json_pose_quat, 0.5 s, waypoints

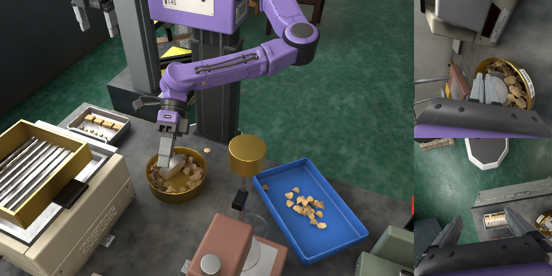R 429 -133 247, 0 0 -100, 0 100 0, 94. L 678 209 73, 76 17 -63, -60 -20 -78, 6. Camera 1101 538 668, -64 -32 -70, -42 91 -3
{"right": {"position": [0.429, -0.133, 0.247], "rotation": [0.001, 0.000, 1.000, 0.001], "gripper": 0.094}, "left": {"position": [0.678, 0.209, 0.073], "rotation": [0.329, -0.722, 0.540, -0.280], "gripper": 0.006}}

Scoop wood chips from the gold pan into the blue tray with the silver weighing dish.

{"right": {"position": [0.429, -0.133, 0.246]}, "left": {"position": [0.689, 0.222, 0.067], "rotation": [0.107, -0.768, 0.571, -0.271], "gripper": 0.004}}
